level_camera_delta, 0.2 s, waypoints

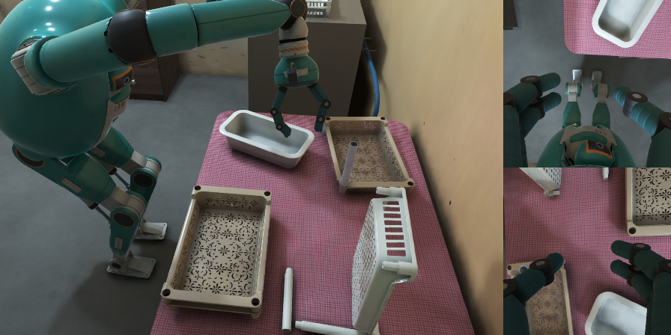R 108 486 649, 15 90 -42, -98 20 7, 50, tips 0 -34 146, 12 33 147, -12 33 147. L -98 411 986, 0 100 0, -11 0 -99, 56, tips 0 37 145, 12 -35 146, -12 -35 146. Camera 1475, 0 68 73, 100 0 0

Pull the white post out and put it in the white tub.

R519506507495482502501t500500500i500500500m500500500 L500500500500500500501t500500500i500500500m500500500
